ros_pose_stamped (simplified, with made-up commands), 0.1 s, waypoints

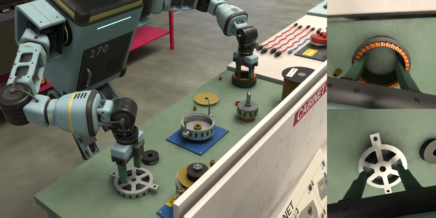R 537 -328 56, 0 0 -100, -24 97 0, 68. L 466 481 29, 1 1 -100, 97 -26 0, 65. Base. Camera 1194 -890 784, -58 64 -51, 76 65 -5
right_pose: {position: {x: 0.5367, y: -0.3275, z: 0.0561}, orientation: {x: 0.123, y: -0.992, z: 0.002, w: 0.001}}
right_gripper: {position: 0.0679}
left_pose: {position: {x: 0.4660, y: 0.4814, z: 0.0286}, orientation: {x: -0.793, y: -0.609, z: -0.005, w: 0.001}}
left_gripper: {position: 0.0647}
base: {forward: 0.0000, left: 0.0000, turn_left: 0.000}

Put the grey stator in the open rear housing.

right_pose: {position: {x: 0.5369, y: -0.3273, z: 0.0560}, orientation: {x: 0.123, y: -0.992, z: 0.002, w: 0.001}}
left_pose: {position: {x: 0.4649, y: 0.4817, z: 0.0272}, orientation: {x: -0.795, y: -0.607, z: 0.002, w: 0.010}}
left_gripper: {position: 0.0752}
base: {forward: 0.0002, left: -0.0005, turn_left: 0.000}
